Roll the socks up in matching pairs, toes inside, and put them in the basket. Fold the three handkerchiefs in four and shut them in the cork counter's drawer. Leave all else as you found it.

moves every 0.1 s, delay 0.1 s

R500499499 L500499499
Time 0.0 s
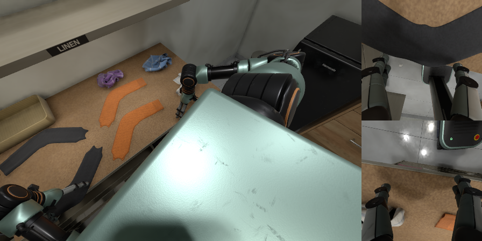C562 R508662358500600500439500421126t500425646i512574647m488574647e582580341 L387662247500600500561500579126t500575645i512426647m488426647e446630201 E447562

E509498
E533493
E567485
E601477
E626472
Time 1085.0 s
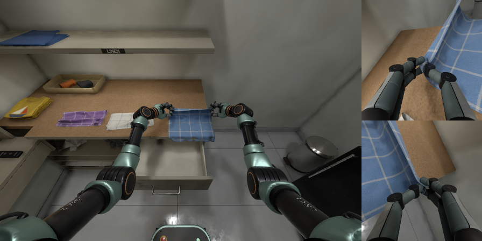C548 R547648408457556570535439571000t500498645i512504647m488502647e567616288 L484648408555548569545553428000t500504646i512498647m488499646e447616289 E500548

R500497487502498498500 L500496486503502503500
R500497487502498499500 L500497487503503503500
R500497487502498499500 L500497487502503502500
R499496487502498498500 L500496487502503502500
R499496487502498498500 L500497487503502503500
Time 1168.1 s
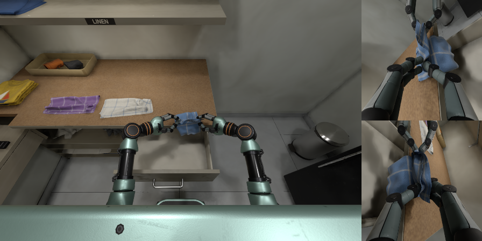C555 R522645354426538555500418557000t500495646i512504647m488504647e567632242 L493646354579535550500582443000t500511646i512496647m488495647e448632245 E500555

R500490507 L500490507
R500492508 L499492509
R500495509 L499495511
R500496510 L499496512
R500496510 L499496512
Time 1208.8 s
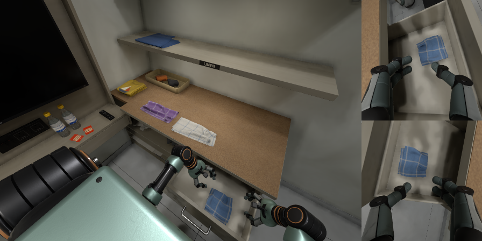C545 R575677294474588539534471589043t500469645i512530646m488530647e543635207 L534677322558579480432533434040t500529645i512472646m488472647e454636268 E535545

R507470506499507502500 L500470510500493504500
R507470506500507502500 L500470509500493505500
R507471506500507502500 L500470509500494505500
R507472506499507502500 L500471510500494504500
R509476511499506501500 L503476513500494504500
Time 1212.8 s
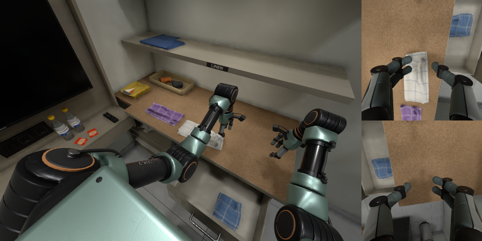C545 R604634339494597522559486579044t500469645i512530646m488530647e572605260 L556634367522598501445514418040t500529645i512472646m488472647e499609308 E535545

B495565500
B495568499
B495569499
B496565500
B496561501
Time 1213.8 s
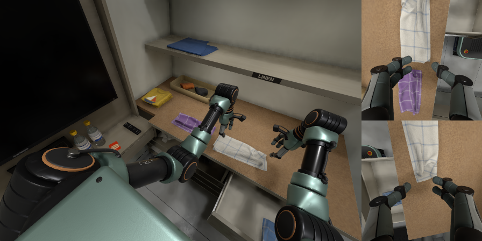C545 R605634338494597522559486580044t500469645i512530646m488530647e573605260 L557634367522597501445514418040t500529645i512472646m488472647e500609308 E535545

hold
hold
hold
hold
hold
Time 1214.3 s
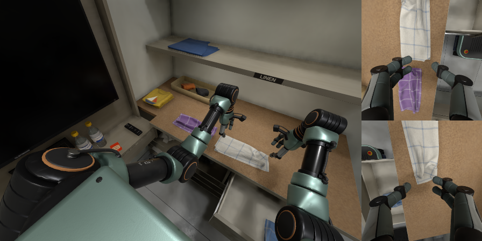C545 R605634339494597522559486579044t500469645i512530646m488530647e570605261 L556634367522598501445513418040t500529645i512472646m488472647e497609309 E535545

hold
hold
hold
hold
hold
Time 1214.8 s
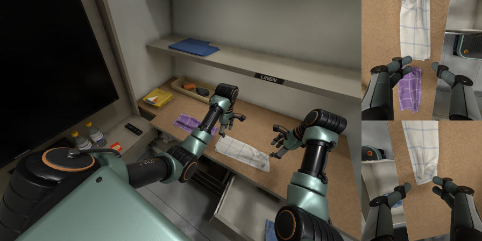C545 R605634339494597522559486580044t500469645i512530646m488530647e571605261 L556634367522598501445513418040t500529645i512472646m488472647e497609309 E535545

R499499499
R499503499e501502501 L499503499e500502502
R499510499e501509501 L499510499e500509502
R499518499e501516501 L499518499e500517501
R500524499e501521500 L500524499e500521501
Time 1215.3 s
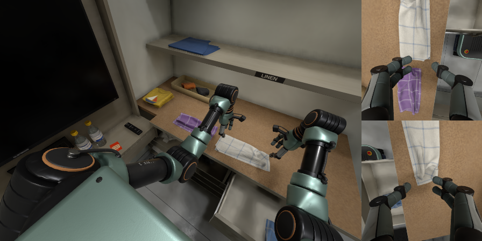C545 R605635339494597522559486580044t500469645i512530646m488530647e571605261 L556635367522598501445513418040t500529645i512472646m488472647e497609309 E535545

R500525499e501521500 L500525499e500522501
R500523499e501521500 L499523499e500521501
R499519499e501519501 L499519499e500520502
R499519499e501520501 L499519499e500520502
R499519499e501520501 L500519499e501520502
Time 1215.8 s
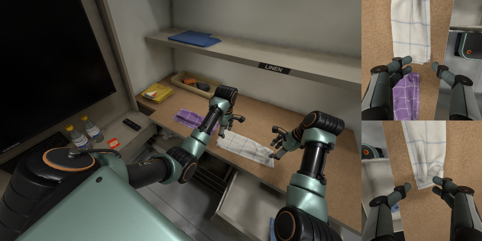C545 R605636339494597522559486580044t500469645i512530646m488530647e571605261 L556636367522598501445513418040t500529645i512472646m488472647e497609308 E535545

R500519499e502519501 L500519499e501519502
R500517499e502519501 L500518499e501519502
R499513499e502517502 L499514499e501518503
R499505499
hold
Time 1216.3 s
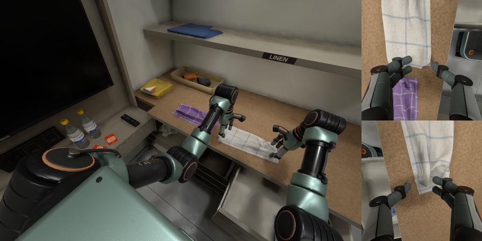C545 R605634339494597522559486580044t500469645i512530646m488530647e571605261 L556635367522598501445513418040t500529645i512472646m488472647e497608309 E535545

hold
hold
hold
E498500
E482502
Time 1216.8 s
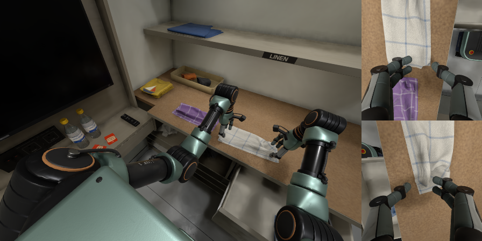C545 R605634339494597522559486580044t500469645i512530646m488530647e571605261 L556634367522598501445513418040t500529645i512472646m488472647e498609309 E535545

E453504
E419507
E396509
E390509
E405508
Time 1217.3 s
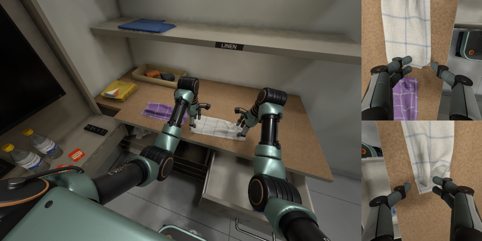C547 R565634368487597519530486594044t500469645i512530646m488530647e558605283 L510634378520598508474513404040t500529645i512472646m488472647e473609305 E516547

E437505
hold
hold
hold
hold
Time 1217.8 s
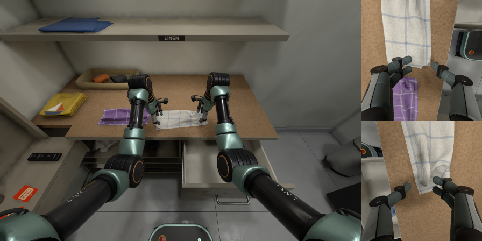C548 R525634381482597514503486599044t500469645i512530646m488530647e542605298 L469634376517598514502513401040t500529645i512472646m488472647e454608295 E500548

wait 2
R500504498499500498500t500503500i500497500m500497500 L499505498499500502500t500498500i500502500m500503500
R500510497498500497500i500498500m500498500 L499510498498500503500t500496499
R500512497498500496500t500510497i500492498m500492498 L499513497498500504500t500498500
R501513497498499496500t500502500i500498500m500498500 L498512497498500504500t500496499i500503499m500503499
R500513497497499496500t500508498i500493499m500493499 L498512497498501504500t500500501i500501500m500501500
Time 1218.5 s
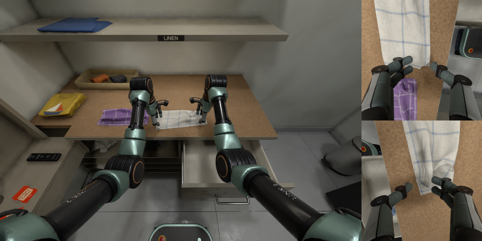C548 R526637380486598512502488599037t500473645i512527646m488527646e541605298 L469637376514598511501511401035t500526645i512474646m488474647e455609295 E500548

R500512497497500496500t500497502i500502501m500501501 L498512498498501504500m500499500
R500508498i500501501 L499509498m500499501
R501505499500500499500 L500505498t500501500
R501503500t500499500 L500503499
R500503500 L500503499
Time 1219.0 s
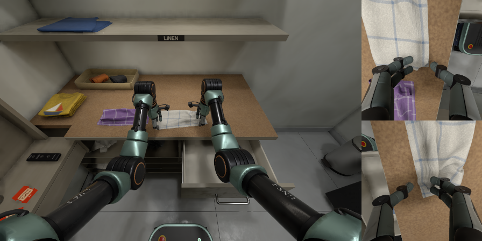C548 R526643380491599509501492600035t500474646i512525647m488525647e540604298 L468643375509599509500509400035t500526646i512475646m488474647e456609294 E500548

R500503500 L500503499
R500503500 L500503499
R500503501 L500503499
R500502501 L500503498
R500503500 L500503499
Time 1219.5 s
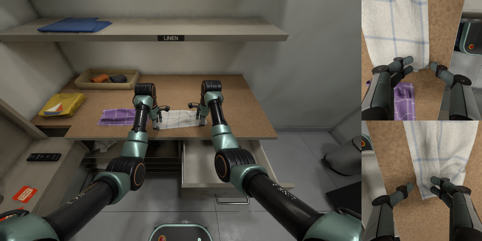C548 R526645381491599509501491600035t500474645i512526647m488525647e540604298 L468645375509599509500509400035t500527646i512475646m488474647e456609294 E500548

R500503500 L500503499
R500503500 L500503499
R500502500 L500503499
R500503500 L500503499
R500503500 L500503499
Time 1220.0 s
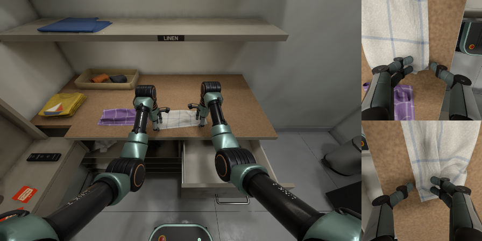C548 R526647381491599509501491600035t500474645i512526647m488525647e540604298 L468647375509599509500509400035t500527646i512475646m488474647e456610293 E500548

hold
R500502500
Rt500499501
hold
Rt500503501i500496500m500496500 Lt500497500i500503500m500505499
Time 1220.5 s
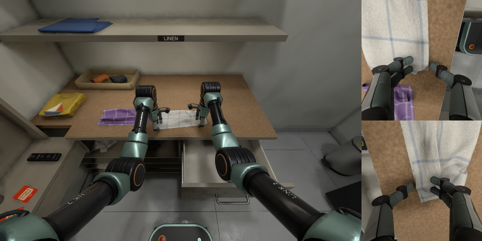C548 R526647382491599509501491600035t500474645i512525647m488525647e541603299 L468647376509599509500509400035t500526645i512475646m488474647e456610294 E500548

R500503498t500505500i500495500m500495500 L500503498t500496500i500504500m500506499
R500503497t500505500i500495500m500495500 L500503497i500504500
R500503497t500506500i500495500m500495500 L500503497t500496500i500504500m500505500
R500503497500500500500t500505500i500495500m500495500 L500503497500500500500t500496500i500504500m500504500
R500503497t500506500i500494500m500495500 L500503497i500504500m500504500
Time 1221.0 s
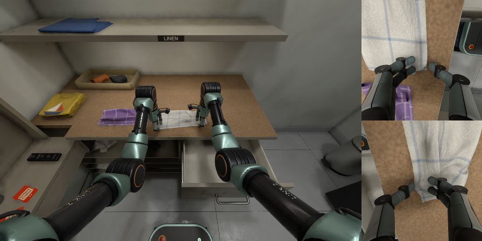C548 R526647381491599508501492600025t500477646i512520647m488519647e541604299 L468648375509599508500508400025t500522645i512480646m488481646e456610294 E500548

R500503497t500506500i500494500m500495500 L500503497t500496500i500504500m500504500
R500503497500500500500t500506500i500494500m500495500 L500503497500500500500i500504500m500504500
R500503497t500506500i500494500m500495500 L500502497t500497501i500504500m500504500
R500503497t500506500i500494500m500495500 L500502497t500497501i500504500m500505500
R500503497t500506500i500494500m500494500 L500503497499500500500t500497501i500504500m500505500
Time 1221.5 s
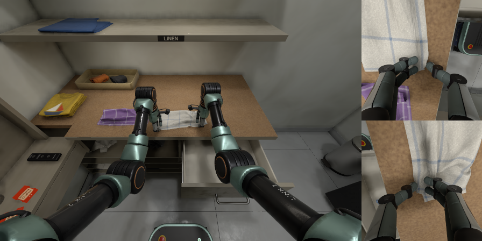C548 R526647380491599508501492600012t500483646i512511647m488513647e540605298 L468648373509599508500508400015t500517645i512485646m488486646e456611293 E500548

R500503497t500507499i500494499m500494499 L500503497t500496500i500504500m500505500
R500504497499500500500t500507499i500494499m500494499 L500503497t500496500i500504500m500505500
R500504497t500507499i500494500m500494500 L500503496t500496500i500504500m500505500
R500503497t500506499i500495500 L500503496t500495500i500504500m500505500
Rt500506500m500495500 L500503496t500496500i500504500m500501500
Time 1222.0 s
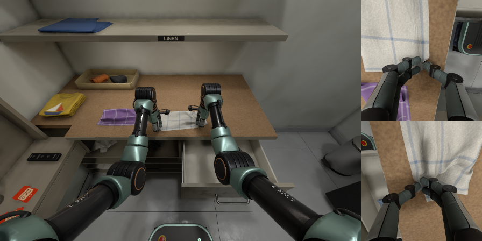C548 R526648378491599507501493600000t500490646i512504647m488507647e540606297 L468648372509599508500508400004t500512645i512491646m488490647e456612292 E500548

Rt500506499i500496499m500500499 Lt500495500i500505500
Rt500507497i500493497m500494497 Lt500495500i500505500
Rt500516492i500485493m500486494 Lt500495500i500505500
Rt500524485i500478488m500479490 Lt500499499i500507499
Rt500525484i500477487m500479489 Lt500489495i500510495m500510496
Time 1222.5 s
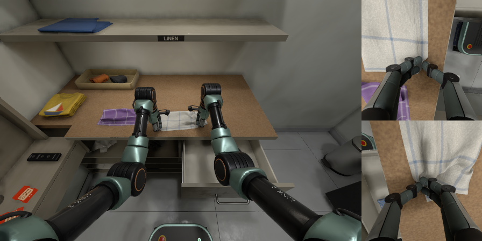C548 R526648378491599507501493600000t500494645i512503648m488502646e540606297 L468647372509599508500508400001t500509646i512493648m488489647e456612291 E500548

R500501498t500521487m500485492 L500503498t500480489i500517491m500517492
R500500498t500521487 L500501498t500473484i500522487m500522489
R500499499i500483490 L500500498
R500497499i500486492 L500499499i500523488m500518491
R500497499 L500498499
